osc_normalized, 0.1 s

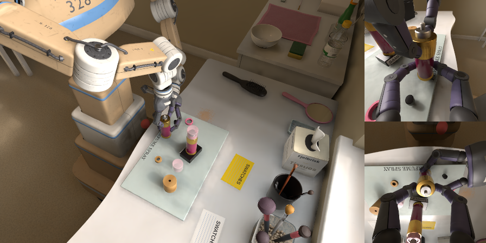R 353 -54 102, 0 0 -100, 6 100 0, 31, tips 0 -24 145, 0 24 145. L 350 -49 46, 31 -89 -34, -95 -33 0, 30, tips 0 23 145, 0 -24 146. Base. Camera 671 -538 839, -28 54 -79, 88 47 1

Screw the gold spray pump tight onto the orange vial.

[0.005, -0.001, -0.001, 0.001, 0.001, -0.100, 0.74, 0.000, 0.019, -0.012, 0.000, -0.019, -0.019, 0.000, 0.000, 0.000, 0.000, 0.000, 0.000, 0.76, 0.000, 0.000, 0.000, 0.000, 0.000, 0.000, 0.000, 0.000, 0.000]
